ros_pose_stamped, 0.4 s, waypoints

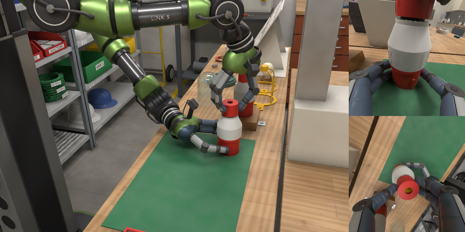R 626 50 134, -16 -12 -98, -78 -59 20, 35, tips 0 -27 145, 12 24 146, -12 25 147. L 617 49 24, 96 4 -26, 4 -100 0, 49, tips 0 32 145, 12 -34 146, -12 -34 146. Camera 789 -666 492, -36 81 -46, 92 38 -5
right_pose: {position: {x: 0.6262, y: 0.0503, z: 0.1344}, orientation: {x: 0.891, y: -0.443, z: -0.045, w: 0.091}}
right_gripper: {position: 0.0346}
right_thumb: {thumb_x: 0.0000, thumb_y: -0.0269, thumb_z: 0.1447}
right_index: {index_x: 0.0115, index_y: 0.0241, index_z: 0.1461}
right_middle: {middle_x: -0.0115, middle_y: 0.0255, middle_z: 0.1465}
left_pose: {position: {x: 0.6166, y: 0.0493, z: 0.0239}, orientation: {x: -0.795, y: -0.017, z: -0.607, w: 0.014}}
left_gripper: {position: 0.0489}
left_thumb: {thumb_x: 0.0000, thumb_y: 0.0322, thumb_z: 0.1446}
left_index: {index_x: 0.0115, index_y: -0.0338, index_z: 0.1461}
left_middle: {middle_x: -0.0115, middle_y: -0.0339, middle_z: 0.1464}

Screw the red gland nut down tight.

right_pose: {position: {x: 0.6244, y: 0.0496, z: 0.1344}, orientation: {x: 0.991, y: -0.082, z: -0.008, w: 0.104}}
right_gripper: {position: 0.0540}
right_thumb: {thumb_x: 0.0000, thumb_y: -0.0380, thumb_z: 0.1448}
right_index: {index_x: 0.0115, index_y: 0.0350, index_z: 0.1461}
right_middle: {middle_x: -0.0115, middle_y: 0.0354, middle_z: 0.1466}
left_pose: {position: {x: 0.6182, y: 0.0500, z: 0.0241}, orientation: {x: -0.792, y: 0.005, z: -0.610, w: -0.002}}
left_gripper: {position: 0.0351}
left_thumb: {thumb_x: 0.0000, thumb_y: 0.0092, thumb_z: 0.1386}
left_index: {index_x: 0.0115, index_y: -0.0138, index_z: 0.1423}
left_middle: {middle_x: -0.0115, middle_y: -0.0140, middle_z: 0.1420}
